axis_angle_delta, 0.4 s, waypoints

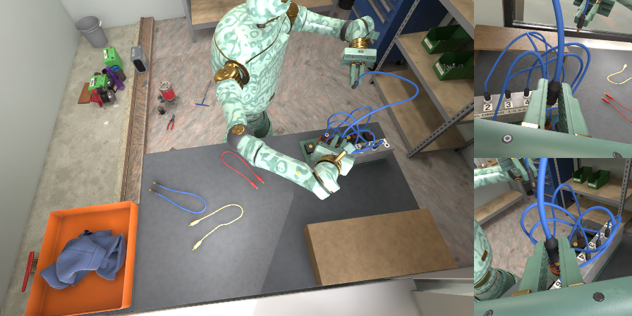R 556 -302 345, -4 94 -35, 100 4 -1, 14. L 505 -38 348, 37 -86 -35, -92 -39 0, 14. Base. Camera 536 -789 1028, -30 34 -89, 83 55 -7

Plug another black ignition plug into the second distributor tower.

right position: 0.0 -0.1 0.0; rotation: 0.82 -0.36 -0.45 0.1; gripper: 0.0
left position: 0.0 -0.1 0.0; gripper: 0.0
base: 0.0 0.2 2.4
